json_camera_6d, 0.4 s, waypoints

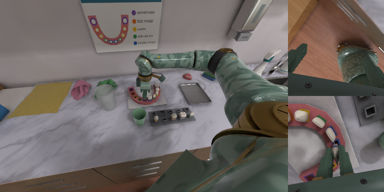R 5 -5 614, 0 70 71, 0 71 -70, 13. L -457 348 290, 0 71 71, 79 -44 43, 110. Base. Head -38 45. Camera 507, 0 -71 -71
{"right": {"position": [0.005, -0.005, 0.614], "rotation": [1.000, 0.003, 0.003, 0.000, 0.714, -0.701], "gripper": 0.013}, "left": {"position": [-0.457, 0.348, 0.290], "rotation": [-0.616, -0.558, 0.556, 0.788, -0.437, 0.434], "gripper": 0.110}, "base": [0.000, 0.000, 0.000], "head": [-0.662, 0.787]}

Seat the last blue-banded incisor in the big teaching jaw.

{"right": {"position": [0.006, 0.003, 0.623], "rotation": [1.000, 0.004, 0.003, -0.001, 0.714, -0.700], "gripper": 0.008}, "left": {"position": [-0.457, 0.348, 0.291], "rotation": [-0.616, -0.558, 0.556, 0.788, -0.437, 0.434], "gripper": 0.110}, "base": [0.000, 0.000, 0.000], "head": [-0.660, 0.788]}
